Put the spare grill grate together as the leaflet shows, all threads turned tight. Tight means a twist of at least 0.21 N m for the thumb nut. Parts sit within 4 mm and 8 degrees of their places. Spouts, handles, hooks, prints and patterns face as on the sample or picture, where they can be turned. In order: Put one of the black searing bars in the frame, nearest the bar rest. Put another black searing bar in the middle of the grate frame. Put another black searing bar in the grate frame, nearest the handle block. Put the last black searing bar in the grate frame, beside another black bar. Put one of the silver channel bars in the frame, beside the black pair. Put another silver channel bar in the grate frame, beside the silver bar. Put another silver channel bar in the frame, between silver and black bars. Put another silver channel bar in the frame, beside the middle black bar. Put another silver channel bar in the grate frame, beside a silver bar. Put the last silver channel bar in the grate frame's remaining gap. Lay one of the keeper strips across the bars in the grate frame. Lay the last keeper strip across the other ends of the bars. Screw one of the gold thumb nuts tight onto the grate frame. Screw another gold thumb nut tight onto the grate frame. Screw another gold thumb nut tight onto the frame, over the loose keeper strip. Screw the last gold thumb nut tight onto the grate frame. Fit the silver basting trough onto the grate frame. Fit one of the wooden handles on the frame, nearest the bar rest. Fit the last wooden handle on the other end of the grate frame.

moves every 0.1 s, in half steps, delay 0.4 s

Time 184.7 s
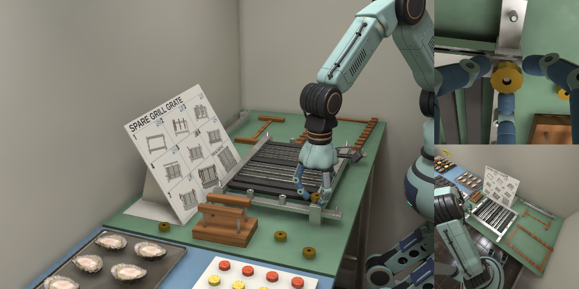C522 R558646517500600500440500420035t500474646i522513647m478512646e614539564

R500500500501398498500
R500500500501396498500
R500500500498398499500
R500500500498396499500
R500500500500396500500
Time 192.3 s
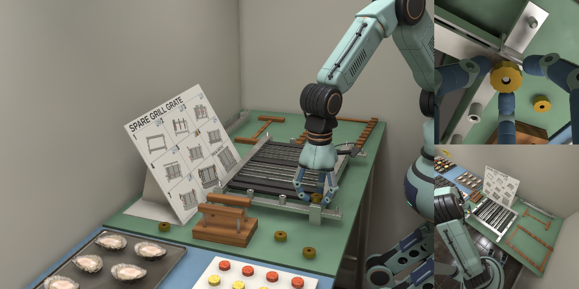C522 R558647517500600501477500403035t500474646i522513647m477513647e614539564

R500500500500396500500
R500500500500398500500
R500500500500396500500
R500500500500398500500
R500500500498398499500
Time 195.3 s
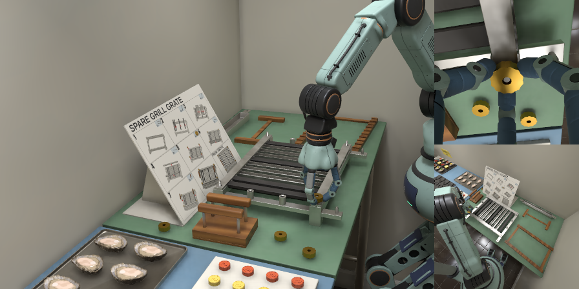C522 R558647517500600500527500404023t500480646i518509646m483510646e614539564

R501498498500612500500
R500500500500612500500
R500498500500612500500
R501498498502610501500
R501500498502612501500
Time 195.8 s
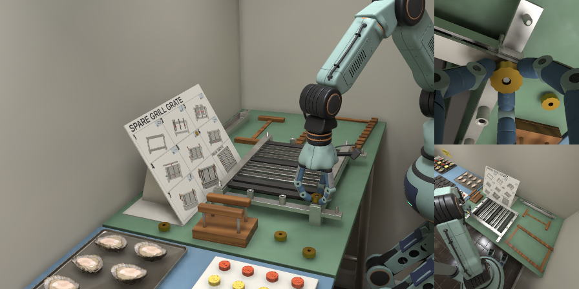C522 R558647517500600500430500429023t500480646i517509646m483510646e614539564

R500498500500612500500
R500498500500612500500
R500500500502612501500
R501498498500612503500
R501498498499610502500
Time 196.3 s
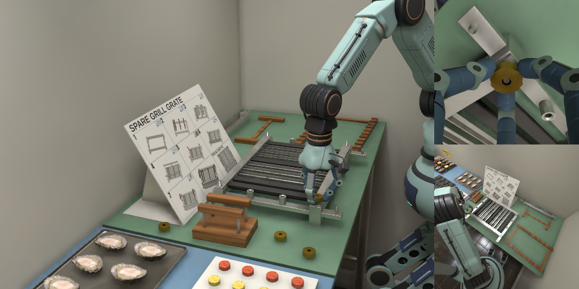C522 R558647517500600500403500525023t500480646i517510646m483510646e614539564

R500500500500610500500
R500500500500610500500
R500498500500612500500
R500498500500612500500
R500500500502606501500
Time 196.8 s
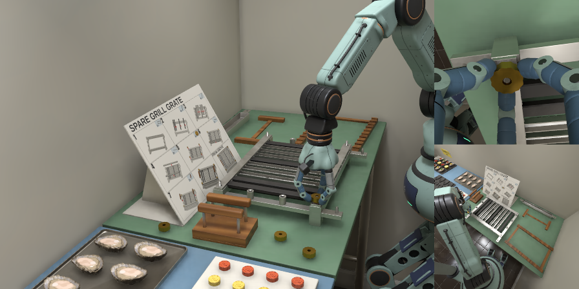C522 R558647517500600500472500596023t500481646i517510646m483510646e614539564

R500498500502566501500
hold
hold
hold
hold
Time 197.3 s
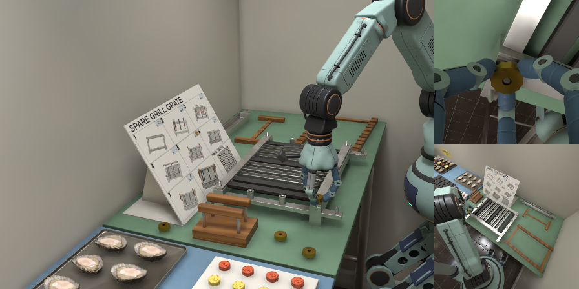C522 R558647517500600500559500581023t500481646i517510646m483510646e614539564

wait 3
Rt500507497i491495496m509495496
R500498500500492500500t500499500i499500500m501500500
R500498500500456500500t500498500i502501500m498501500
R500498500500418500500t500496500i503502500m497502500
R500498500498402499500t500496500i504501500m497502500
R500500500498398499500
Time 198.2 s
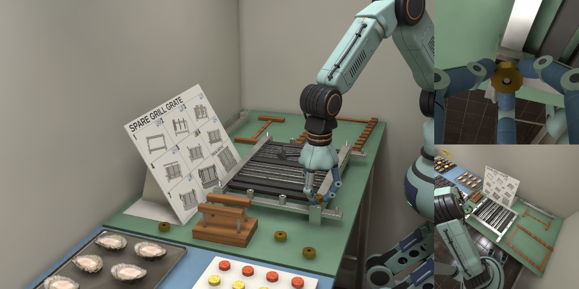C522 R558647517500600500558500582025t500480646i518511647m482510647e614539564

R500500500500396500500
R500500500500398500500
R500500500500396500500
R500502500500398500500t500499500
R500500500501396498500
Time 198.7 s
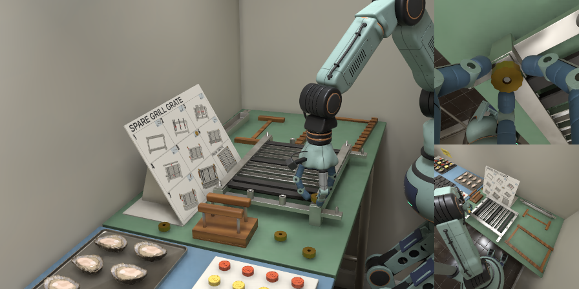C522 R558646517500600500474500597034t500475647i522512647m478512647e614539564

R500500500501396498500m499501500
R500500500498398499500
R500500500498398499500
R500500500500398500500
R500500500500398500500
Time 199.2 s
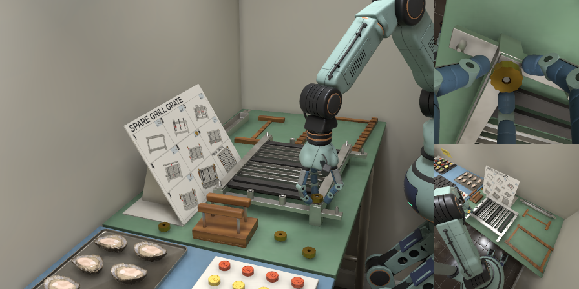C522 R558647517500600501405500532035t500474647i522512647m478513647e614539564

R500500500500398500500
R500500500500396500500
R500500500500398500500
R500500500500394500500
R500500500501394498500
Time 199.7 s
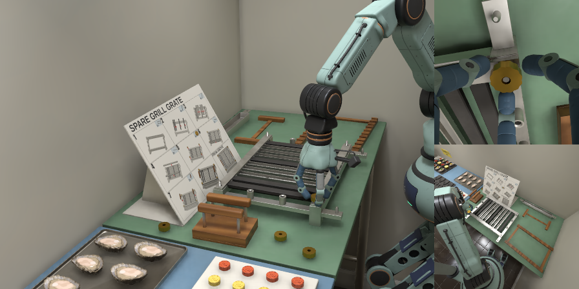C522 R558647517500600500420500440036t500474647i522512647m477513647e614539564

R500500500501396498500
R500500500498400499500
R500500500498398499500
R500500500500396500500
R500500500500402500500
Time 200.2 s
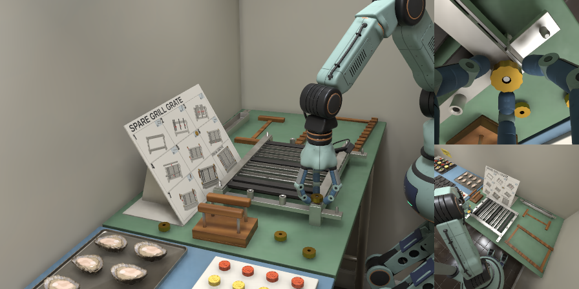C522 R558647517500600501505501400036t500474647i522512647m477513647e614539564

R500500500500440500500
R500500500
hold
R500500500500500500500
hold
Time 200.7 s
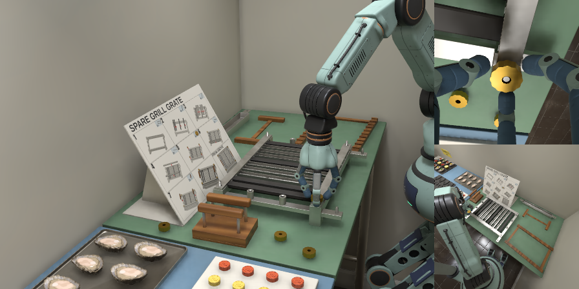C522 R558647517500600500578500437036t500474647i522512647m477513647e614539564

Rt500505500i495497500m505497500
hold
R500502500500502500500t500505500i495497500m505497500
Rt500505500i499500499m506497499
Rt500501500i497499499m503498499
R500500500500502500500t500506497i490495495m509495495
R501500498500510500500t500511495i484491492m514491492
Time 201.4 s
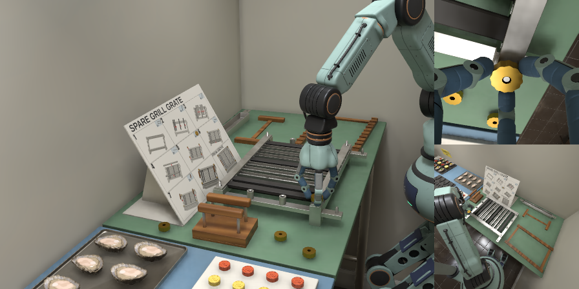C522 R558647517500600500578500438027t500478647i519510647m481511647e614539564

R500500500500546500500t500511495
R500500500500584500500m513492493
R500500500500602500500i486493493
R500500500500608500500t500511495i485492493m514492493
R500500500502608501500t500513494i483491491m516491491
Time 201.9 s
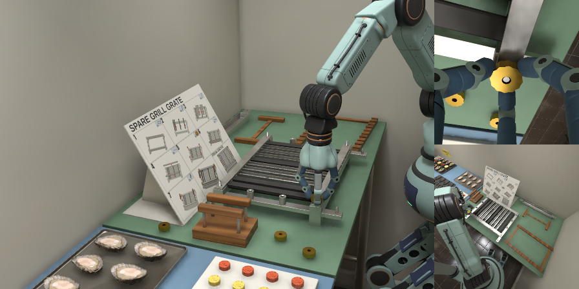C522 R558647517500600500568500426024t500480646i518509646m483510646e614539564

R500500500502604501500t500514493i481490490m518490490
R500500500500606500500t500514493i480489489m518489489
R500500500500606500500
R500500500500606500500
R501500498500604500500
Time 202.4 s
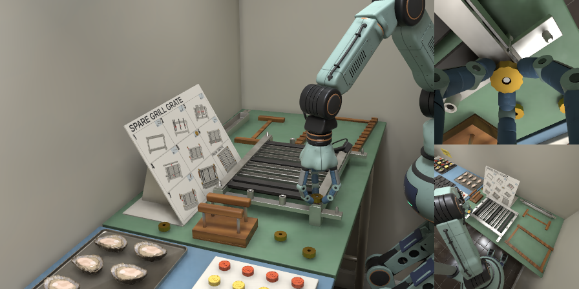C522 R558647517500600501476500403024t500480646i517509646m483510646e614539564

R501498498500606500500
R500500500502602501500
R500500500502586501500
R501498498499564502500t500512495i483492492m515490492
R501498498499558502500t500510496i486493494m513492494
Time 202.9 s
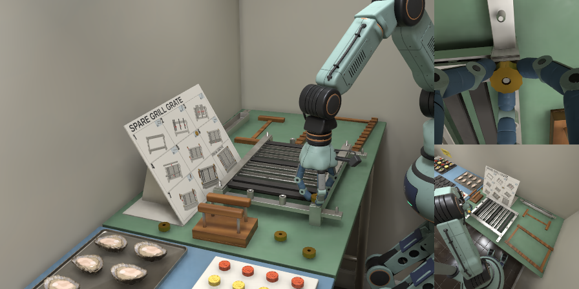C522 R558647517500600500405500468023t500480646i517509646m483510646e614539564

R500500500500556500500t500511495i485492492m515490492
R500500500500554500500t500510495i486493493m513491493
R500500500500550500500t500510496
R501500498500532500500i485493493m514490493
Rt500513494i483492491m515489491
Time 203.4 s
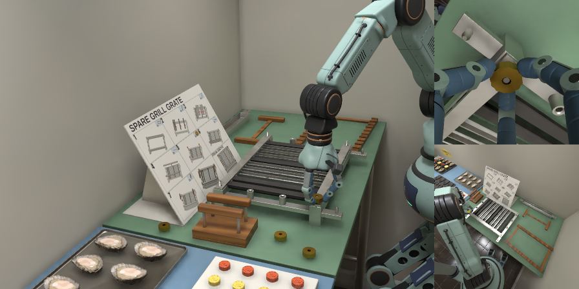C522 R558647517500600500405500532024t500480646i517510646m483510647e614539564

Rt500514493i480492490m517487490
Rt500515493i479492489m517486489
R500500500500504500500
R500500500500520500500m517485489
R500498500500540500500
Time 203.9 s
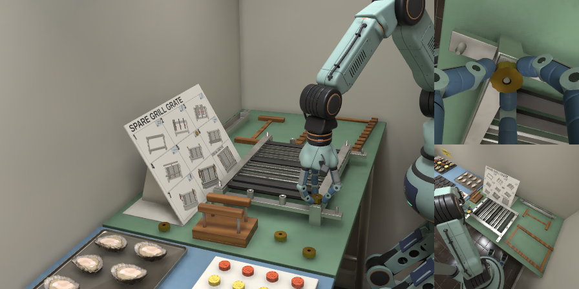C522 R558647517500600500416500554024t500480646i518508646m484512646e614539564

R500498500500548500500
R500500500500548500500
R500500500500550500500i478495489m515482489
R501498498500550500500i477497490
R501498498500550500500i477498490m514480489
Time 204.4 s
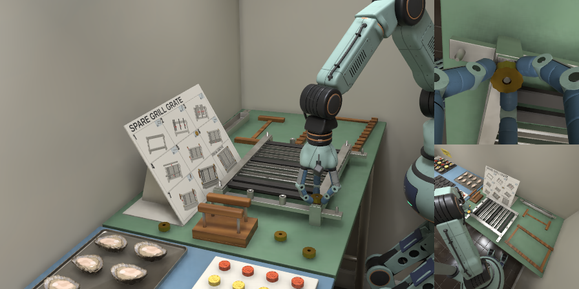C522 R558647517500600500431500573024t500480646i518507646m484513646e614539564

R500500500500550500500
R500500500500550500500i476499490m514479489
R500500500500546500500
R500500500500530500500i475501489m513479489
hold
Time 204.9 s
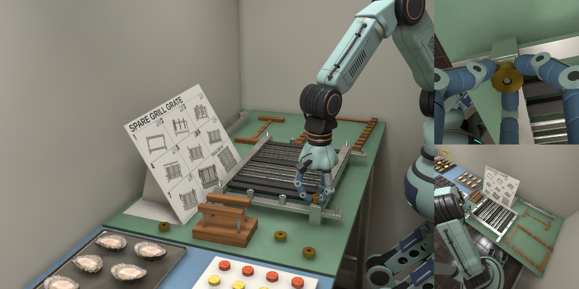C522 R558647517500600500471500596023t500481646i519506646m485513646e614539564

Ri476503490m512477489
hold
R500500500i476503490m512475488
hold
hold
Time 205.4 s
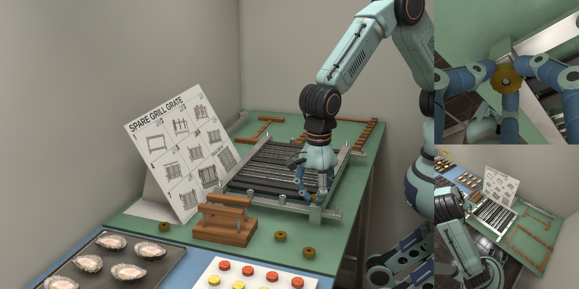C522 R557647517500600500493500600023t500481646i517506646m484514646e614539564

R503500500
Rt501512494i480502492m511479490
Rt500505498i492499497m506493497
R506500499t500499500i501500500m499500500
Rt500497500i502502500m497501500
R503500500t500496500i502503500m495501500
R502492501
R500482500t500499500
R500472500i500501499
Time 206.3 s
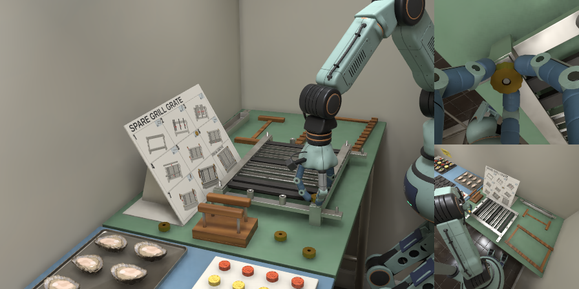C522 R558647517500600500493500600028t500479646i520507646m483515647e614539564

R500468500
R500466500t500499500i502502500m499499500
R500468500i502503501m499498500
R500478500t500498501m499498500
Rm499498500
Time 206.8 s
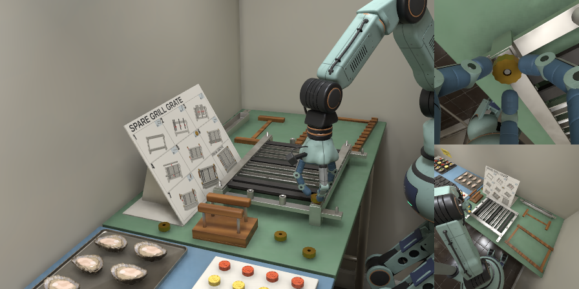C522 R558641517500600500493500600033t500476646i521509646m479516647e616537565

Ri500501500
Ri500501500
hold
hold
hold
R500502500
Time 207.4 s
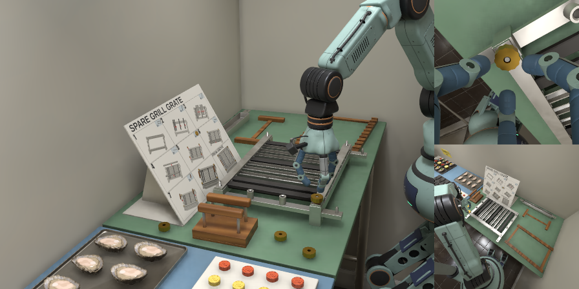C522 R558637517500600500493500600036t500474647i522513647m478513647e617536566

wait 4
B501503500
B503508500
B505513500
B506517500
B507521500
B508525499
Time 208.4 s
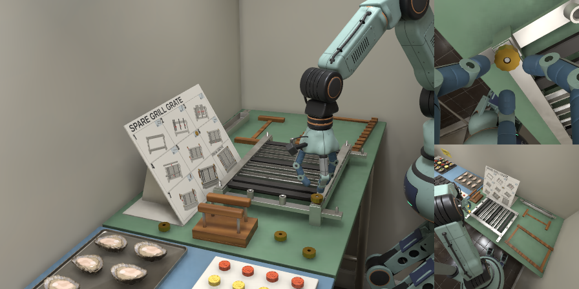C522 R557637516500600500493500600036t500474647i522513647m478513647e617536565

B510528499
B511531500
B511533500
R500500500 B512535500
B512536500
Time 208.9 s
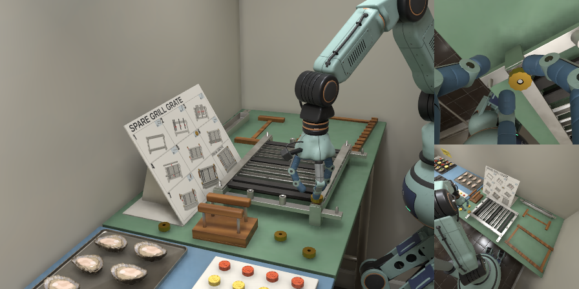C522 R552637506500600500493500600036t500474647i522513647m478513647e611536554

B512537500
B513537499
B513537499
B513536500
B512535500
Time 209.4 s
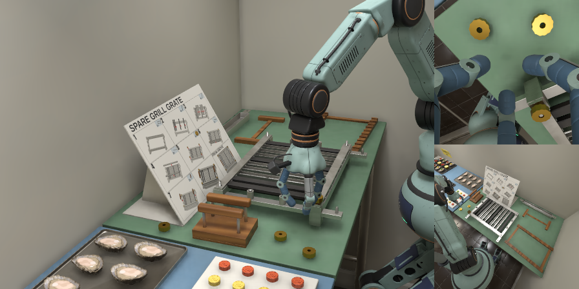C522 R543637488500600500493500600036t500474647i522513647m478513647e602536536

B511533500
B510530499
B509527500
B508524500
B507520500
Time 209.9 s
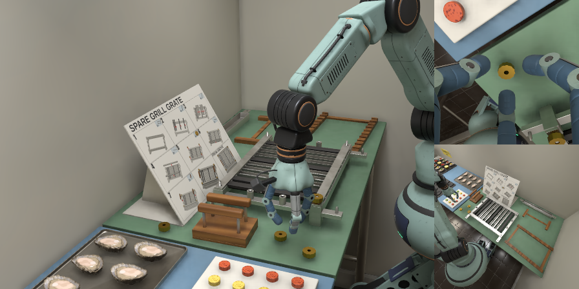C522 R533637470500600500493500600036t500474647i522513647m478513647e592536518

B506516500
B504511500
B502506500
hold
hold
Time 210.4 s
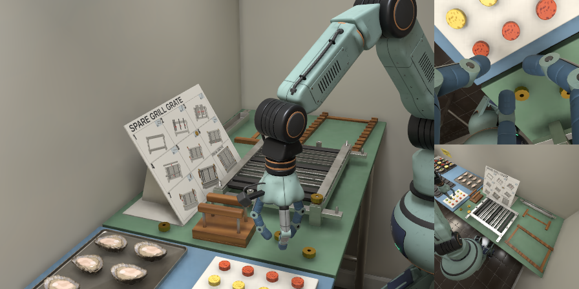C522 R526637457500600500493500600036t500474647i522513647m478513647e586536506

hold
hold
hold
R506504508500488500500t500497500i503502500m497501500
R514510517500472500500
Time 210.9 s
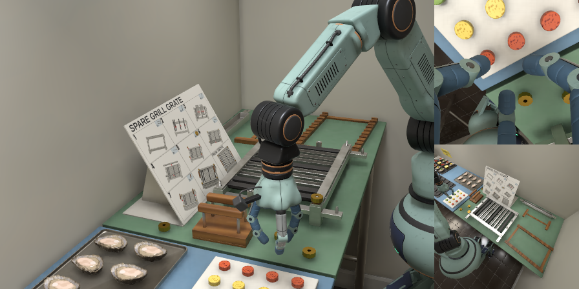C522 R525637455500600500493500600036t500474647i522513647m478513647e585536505

R526518529500452500500m498501500
R534526541500434500500
R542528550500420500500
R547532554500412500500
R548534555501408498500
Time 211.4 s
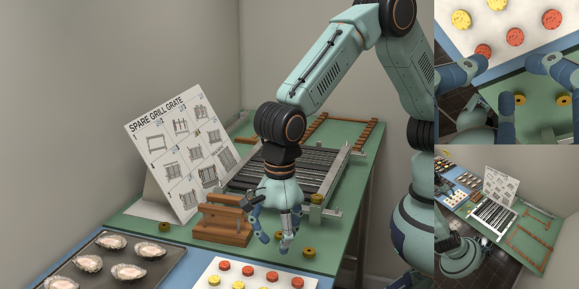C522 R529639459500600500473500596041t500471647i525514647m475514647e587534507

R547532554501408498500
R542530550498416499500
R537526543500428500500
R529518531501448498500
R519512521501464498500
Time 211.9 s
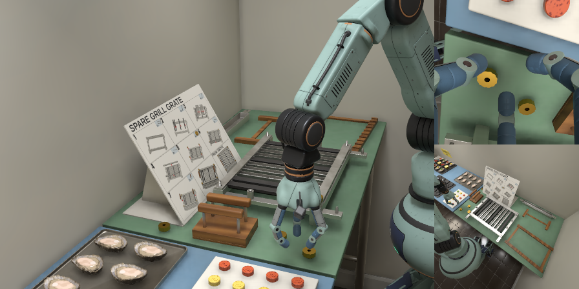C522 R541648473500600500411500546042t500471647i525515647m475514647e593529514

R508506509500482500500
hold
hold
hold
R499514502
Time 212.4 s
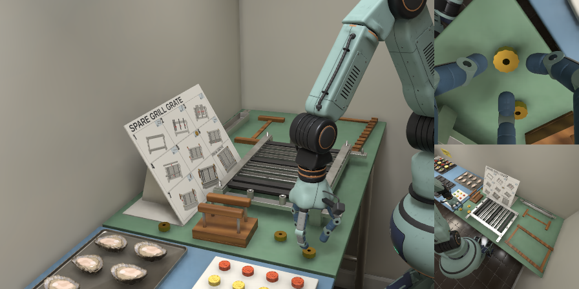C522 R547653481500600500400500503042t500471647i525515647m475514647e595527517

R499528502
R497534500501500498500
R497532500
R500530500
R500524500
R500514500
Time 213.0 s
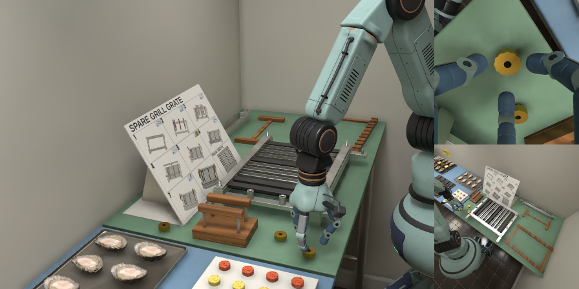C522 R547657481500600500400500503042t500471647i525515647m475514647e592529515

hold
hold
Rt500506500i496498500m505497500
hold
Rt500506500i496498500m505497500
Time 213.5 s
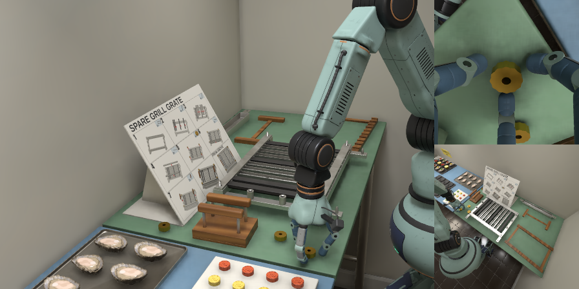C522 R547663481501600500400501503042t500471647i525515647m475514647e588532513

Rt500506500i496497500m505497500
Rt500506500i496497500m505497500
Rt500501500i496497500m501499500
Rt500503499i497499499m503498499
Rt500506497i494497497m508496496
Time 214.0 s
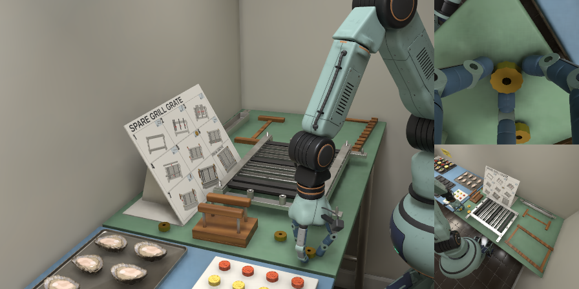C522 R547663481500600500400500503029t500478647i521512647m481511647e589532513

Rt500510496i490495495m512493494
Rt500510496i489494495m513493494
Ri489494495m512493494
R500498500t500509496
R500488500m511492494
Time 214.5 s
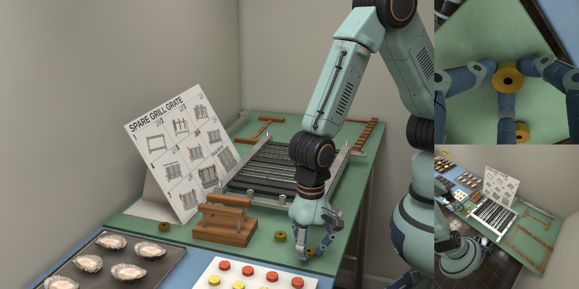C522 R547663481500600500400500503025t500481647i519511647m482511647e588532513

R500476500
R500466500
R500458500
R499436502
R499422507500498500500
